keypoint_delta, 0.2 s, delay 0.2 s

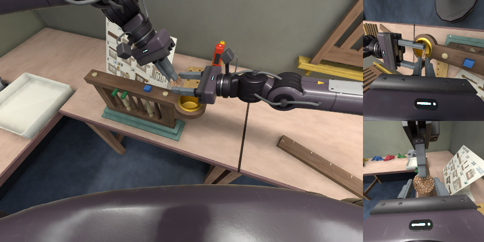R -7 348 348, -92 24 32, 33 0 95, 56. L -30 330 356, 51 84 -17, -80 54 27, 8. Base. Camera 684, 0 86 51, 100 0 0

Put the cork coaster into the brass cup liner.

R501500500493500481506499519 L500500500503498499496503501 B500500500
